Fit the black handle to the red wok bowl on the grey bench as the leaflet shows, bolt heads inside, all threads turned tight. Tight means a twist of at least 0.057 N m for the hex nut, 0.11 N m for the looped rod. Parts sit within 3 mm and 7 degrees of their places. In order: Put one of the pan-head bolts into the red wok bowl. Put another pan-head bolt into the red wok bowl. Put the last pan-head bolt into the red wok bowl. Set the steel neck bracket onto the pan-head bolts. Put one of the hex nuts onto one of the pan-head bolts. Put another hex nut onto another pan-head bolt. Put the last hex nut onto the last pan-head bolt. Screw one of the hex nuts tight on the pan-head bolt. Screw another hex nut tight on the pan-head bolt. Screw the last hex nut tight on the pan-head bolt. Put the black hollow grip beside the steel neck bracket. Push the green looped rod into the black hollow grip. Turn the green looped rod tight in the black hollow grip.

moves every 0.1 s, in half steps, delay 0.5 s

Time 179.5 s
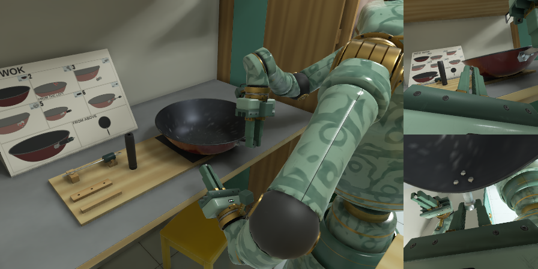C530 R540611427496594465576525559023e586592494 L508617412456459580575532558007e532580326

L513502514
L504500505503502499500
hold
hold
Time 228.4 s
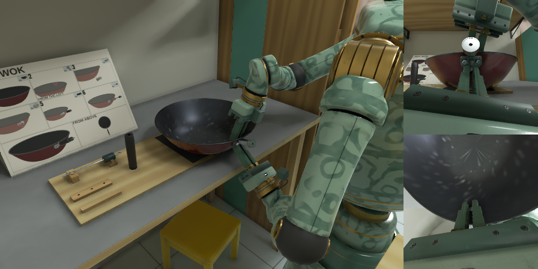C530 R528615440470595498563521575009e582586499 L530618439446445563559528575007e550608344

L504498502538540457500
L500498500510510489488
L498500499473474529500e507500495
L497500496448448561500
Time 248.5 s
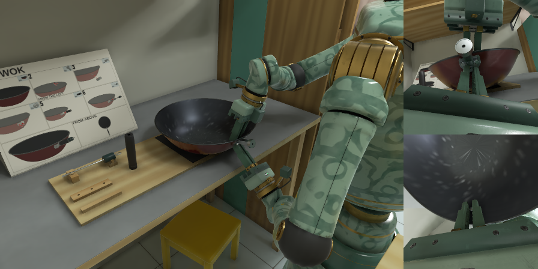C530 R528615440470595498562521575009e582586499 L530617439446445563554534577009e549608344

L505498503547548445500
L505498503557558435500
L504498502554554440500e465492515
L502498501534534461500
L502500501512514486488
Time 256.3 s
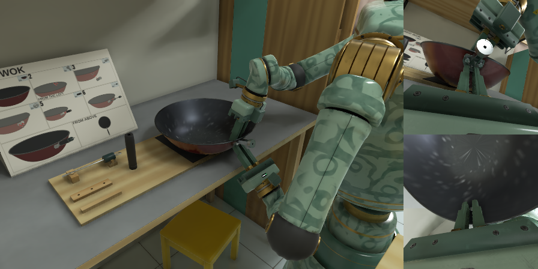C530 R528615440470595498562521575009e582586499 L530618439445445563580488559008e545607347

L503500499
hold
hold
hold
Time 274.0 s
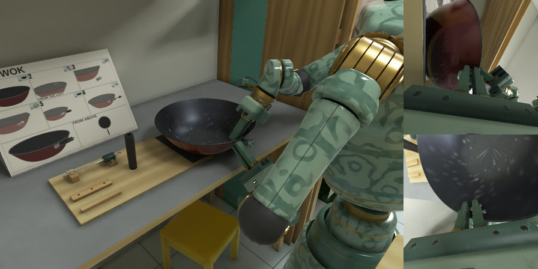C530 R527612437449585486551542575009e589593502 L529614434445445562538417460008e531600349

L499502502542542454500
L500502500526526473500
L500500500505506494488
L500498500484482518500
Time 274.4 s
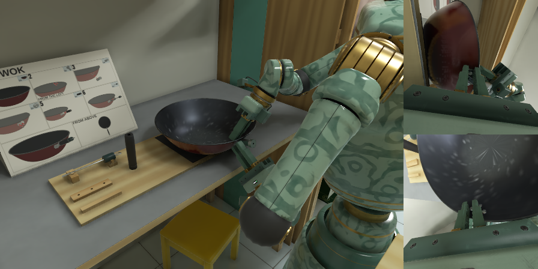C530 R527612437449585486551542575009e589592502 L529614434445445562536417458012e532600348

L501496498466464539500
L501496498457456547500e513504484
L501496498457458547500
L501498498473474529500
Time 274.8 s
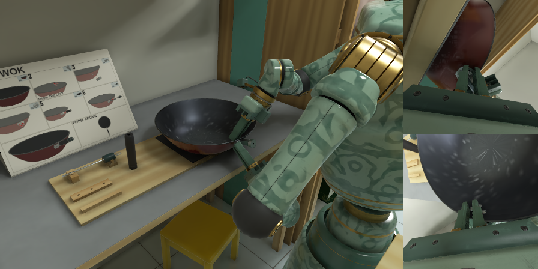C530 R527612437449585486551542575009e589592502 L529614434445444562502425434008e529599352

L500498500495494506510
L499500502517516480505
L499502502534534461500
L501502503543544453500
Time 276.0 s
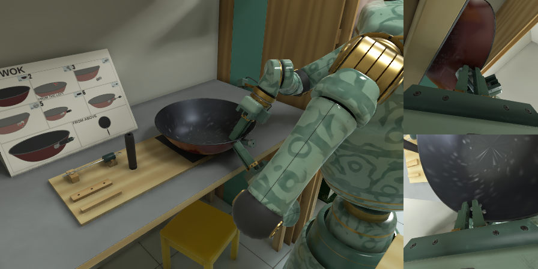C530 R527612437449585486551542575009e589592502 L529614434445444562502424435012e529600352

L501500498490490511510
L500500500499498502504
hold
hold
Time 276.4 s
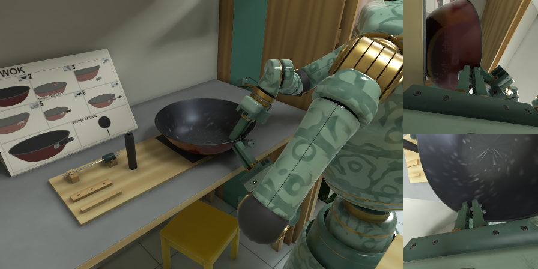C530 R527612437449585486551542575009e589592502 L529614434445445562538417460008e531600349

hold
hold
hold
L503500499517518480500
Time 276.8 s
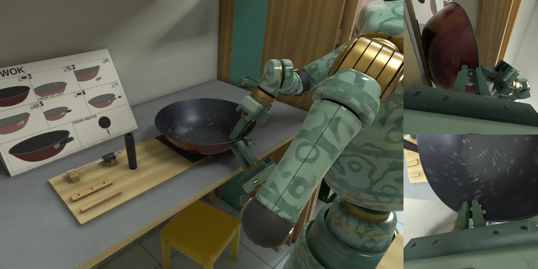C530 R527612437449585486551542575009e589593502 L529614434445445562548418470016e533600348

L502502501538536459500
L499502502544544451500e479494523
L499502502542542454500
L500502500526526473500
L502500501505506494488
L500498500484482518500
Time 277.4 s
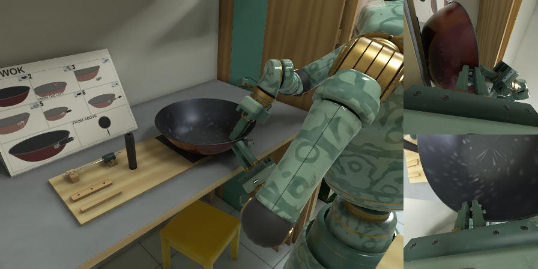C530 R527612437449585486551542575009e589592502 L529614434444445562542417463012e532600348

L501496498466464539500
L502496496457456547500
L502496496458458546500
L501498498473474529500
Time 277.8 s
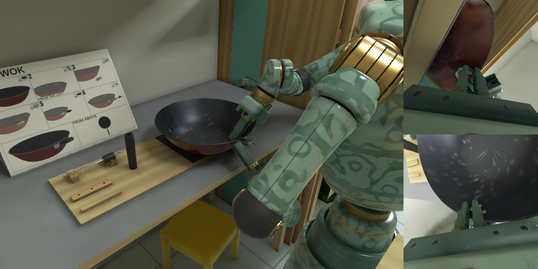C530 R527612437449585486551542575009e589592502 L529614434444444562504424435012e529599352

L500498500494494508510
L500500500516518482505e485496510
L499502502534536461500
L498502504543542453500
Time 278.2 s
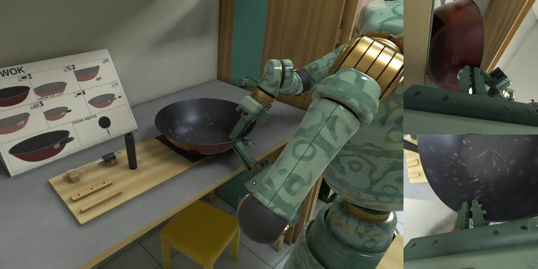C530 R527612437449585486551542575009e589592502 L529614434444444562533417455007e532600349

L501502503542540454500
L502500501527526471500
L500500500506508492488
L498498499484482518500
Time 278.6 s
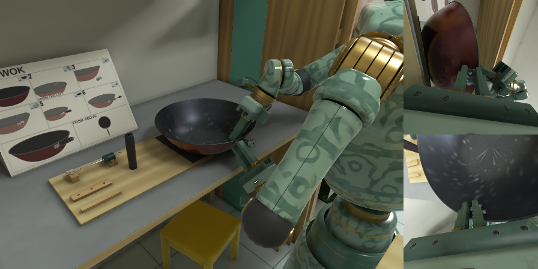C530 R527612437449585486551542575009e589592502 L529614433445444562541417463012e532600348

L501496498465464540500
L501496498457456547500e515502485
L501496498458458546500
L501498498473474529500
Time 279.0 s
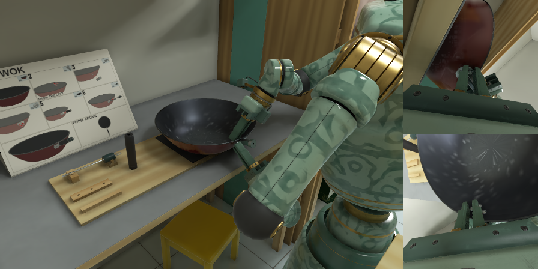C530 R527612437449585486551542575009e589592502 L529614434444444562503424435012e529600352

L502498501495494506510
L499500502517518480505
L499502502534536461500
L499502502543544453500
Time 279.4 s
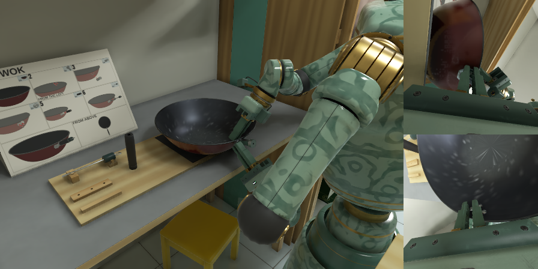C530 R527612437449585486551542575009e589592502 L529614434445444562528418451007e532600349

L501502503542542454500
L501500503527526471500
L500500500506506492488
L501498498483482520500e502502496
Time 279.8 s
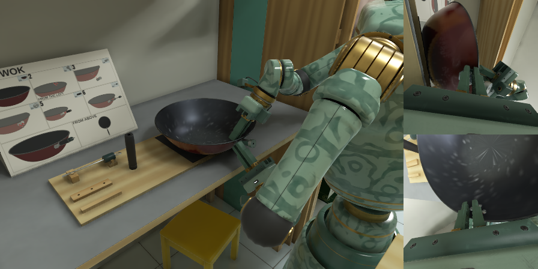C530 R527612437449585486551542575009e589592502 L529614434444445562545417467007e532600348

L501496498465464540500
L501496498457456547500
L502496496458458546500
L501498498473474529500
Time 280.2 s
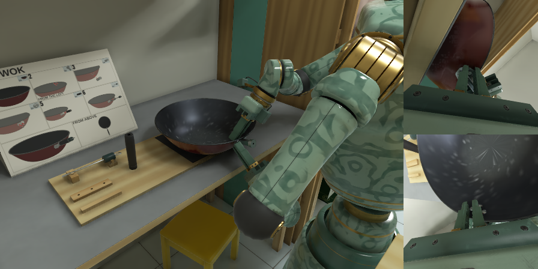C530 R527612437449585486551542575009e589592502 L529614434445444562504424435012e529599352

L501500498495494506510
L498500499519516481505
L499502502536534462500
L501502503543544453500e479494523
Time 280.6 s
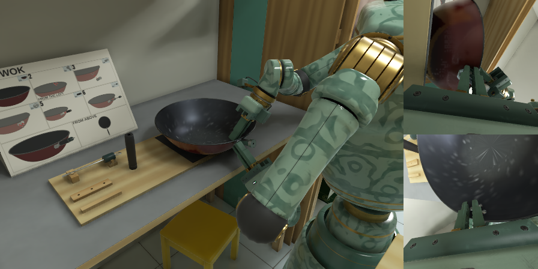C530 R527612437449585486551542575009e589593502 L529614434445444562527418450007e531600349

L501502503540542453500
L499500502527526471500
L500500500506506492488
L501498498484482518500
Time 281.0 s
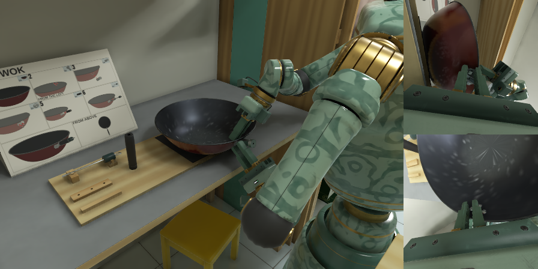C530 R527612437449585486551542575009e589593502 L529614433444444562541417463012e532600348

L501496498465464540500
L503496499456456549500
L503496499458458546500
L501498498473474529500
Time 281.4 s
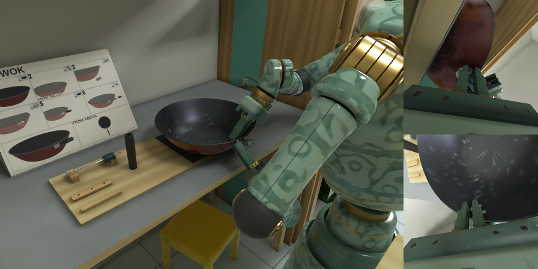C530 R527612437449585486551542575009e589592502 L529614434444444562503424435012e529599352

L501498498494494508510e496498500
L500500500517518480505
L499502502537536460500
L501502503543544453500
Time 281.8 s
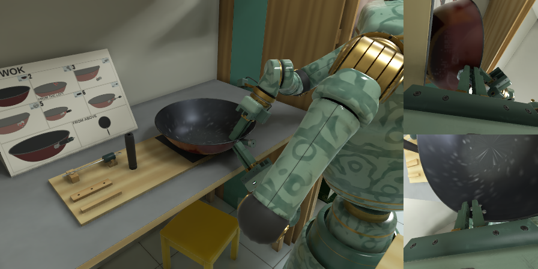C530 R527612437449585486551542575009e589592502 L529614434444444562533417455007e532600349

L501502503540542453500
L499500502527526471500
L500500500505506494488
L501498498483482520500
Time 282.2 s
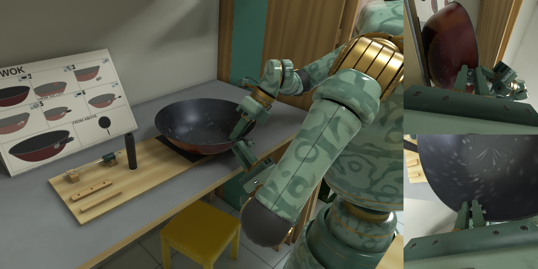C530 R527612437449585486551542575009e589593502 L529614434444445562541417463012e532600348

L501496498466464539500e513504489
L501496498457456547500
L503496499458458546500
L503498499473474529500
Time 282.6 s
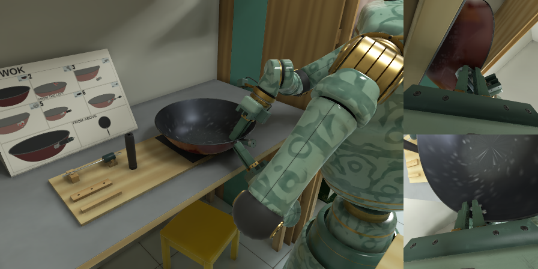C530 R527612437449585486551542575009e589592502 L529614434444445562504424436012e529600352

L501498498494494508510
L500500500516518482505
L499502502537536460500
L500502504544544451500e479496523
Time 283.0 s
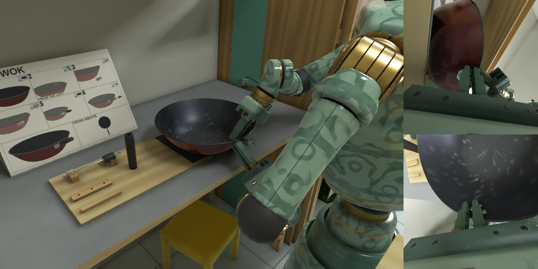C530 R527612437449585486551542575009e589592502 L529614434444445562533417455007e531600349

L501502503540542453500
L500502500526526473500
L500500500505506494488
L500498500484482518500
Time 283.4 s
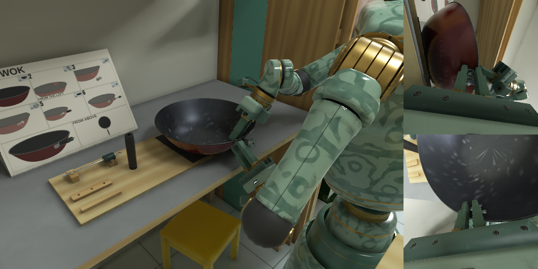C530 R527612437449585486551542575009e589592502 L529614433445445562542417463012e532600348

L501496498466464539500
L502496496457456547500
L502496496457458547500e515502485
L501498498473474529500
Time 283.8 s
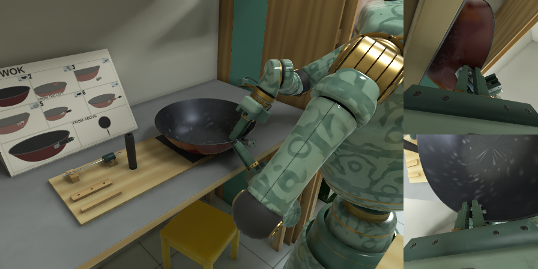C530 R527612437449585486551542575009e589592502 L529614434445444562502424435012e529599352

L500498500490490511510
L500500500499498502505
hold
hold
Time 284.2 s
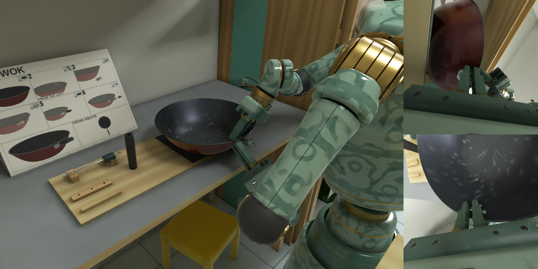C530 R527612437449585486551542575009e589592502 L529614434444445562533417455007e532600349

hold
hold
hold
L501500503517518480500
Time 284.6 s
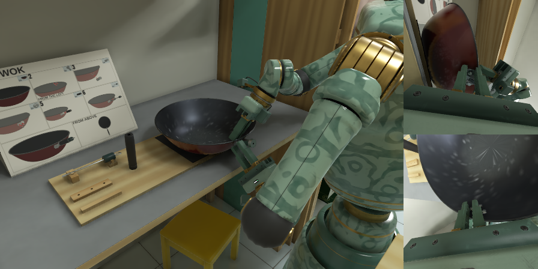C530 R527612437449585486551542575009e589592502 L529614433444444562549418470016e533600348

L500500504538536459500
L500500504544544451500
L501502503541542456500
L500502500526526473500
L500500500506506492488
L500498500484482518500
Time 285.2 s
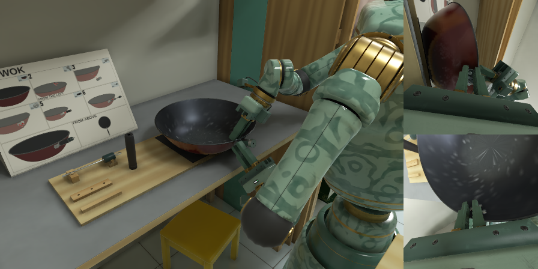C530 R527612437449585486551542575009e589592502 L529614434444445562542417463012e532600348

L501496498465464540500e511502488
L502496496456456549500
L501496498458458546500
L501498498474474527500
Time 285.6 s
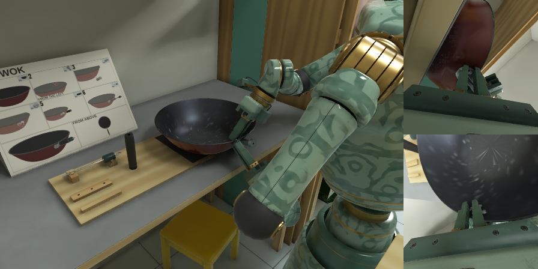C530 R527612437449585486551542575009e589592502 L529614434444444562503424435012e529600352

L501498498495494506510
L500500500516516482504
L499502502534534461500
L501502503543544453500e477496522
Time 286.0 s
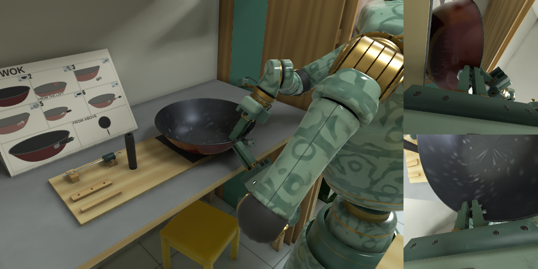C530 R527612437449585486551542575009e589592502 L529614434444444562534417455008e532600349

L501502503542542454500
L499500502527526471500
L500500500506506492488
L501498498484482518500
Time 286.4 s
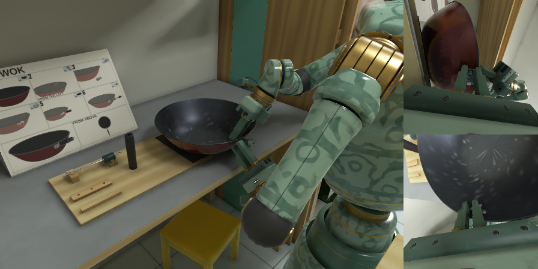C530 R527612437449585486551542575009e589592502 L529614434444444562542417463012e533600348

L501496498466464539500
L501496498457458547500
L501496498458458546500
L501498498473474529500
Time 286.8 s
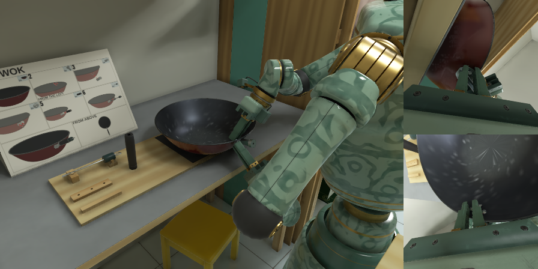C530 R527612437449585486551542575009e589593502 L529614434444445562503424435012e529600352

L501498498494494508510
L500500500516516482505e487496511
L501502503537534460500
L500502504543544453500
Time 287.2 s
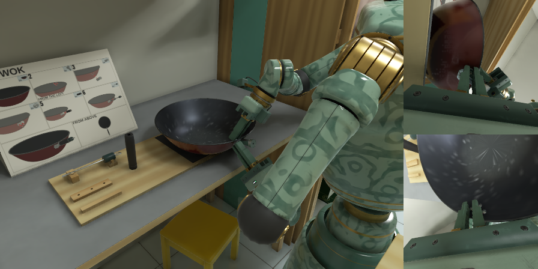C530 R527612437449585486551542575009e589593502 L529614434444444562533417455007e532600349

L499502502542542454500
L500500500527526471500
L502500501506506492488
L501498498484482518500
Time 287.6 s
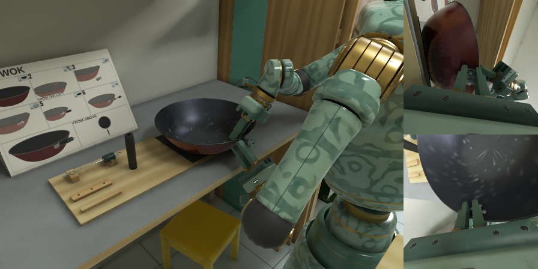C530 R527612437449585486551542575009e589592502 L529614434444445562542417463014e532600348

L501496498465464540500
L501496498456456549500e514502482
L501496498458458546500
L501496498474474527500
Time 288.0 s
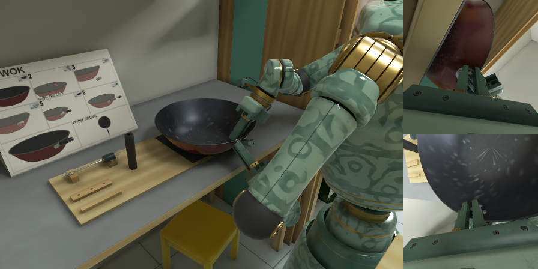C530 R527612437449585486551542575009e589592502 L529614434444445562503424435012e529600352

L501498498495494506510
L500500500516518482504
L501502503536536462500
L501500503543544453500
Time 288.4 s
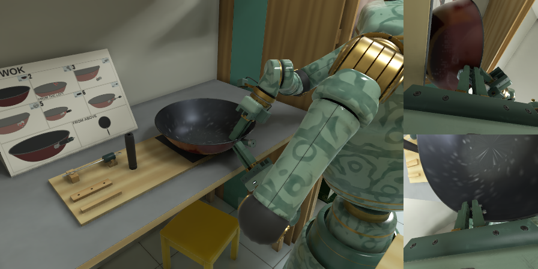C530 R527612437449585486551542575009e589592502 L529614434444444561534417455008e532601349

L501502503542542454500
L499502502527526471500
L500500500506506492488
R500498500 L501498498484482518500e502500496
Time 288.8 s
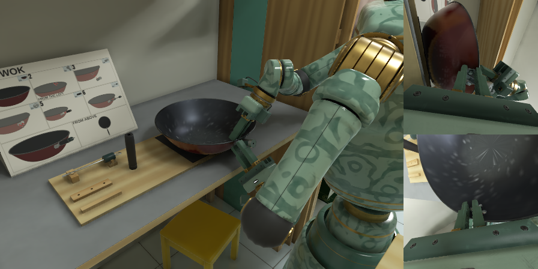C530 R527612437449585486551543575009e589592502 L529614434444445562542417463017e532600348

L501496498466464539500
L501496498457456547500
L501496498458458546500
L501498498473474529500
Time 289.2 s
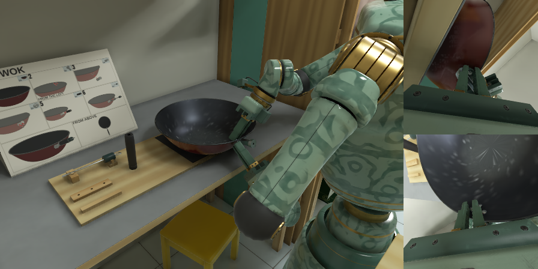C530 R527612437449585486551542575009e589593502 L529614434444444562503424435012e530600351

L501500498494494508510
L500500500516518482505
L501502503535536460500
L501502503544544451500e479494523
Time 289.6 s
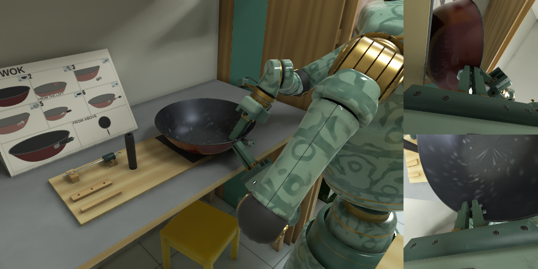C530 R527612437449585486551542575009e588592502 L529614434444444561533417455007e532601349

L501502503542542454500
L499500502527526471500
L500500500505506494488
L501498498484482518500
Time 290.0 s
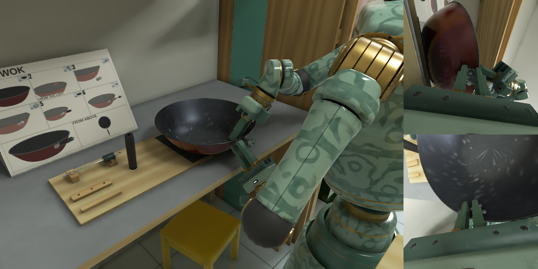C530 R527612437449585486551542575009e588592502 L529614434444444562546418467017e533601348

L501496498464464538500
L501496498457456547500
L501496498458458546500
L501498498473474529500
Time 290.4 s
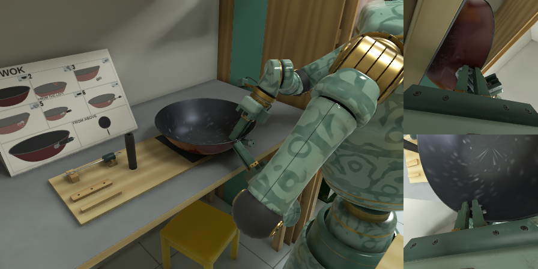C530 R527612437449585486551542575009e589592502 L529614434444444562503424435012e529600352

L501498498494494508510
L500500500516518482504e487498511
L500502500537536460500
L501502503543542453500
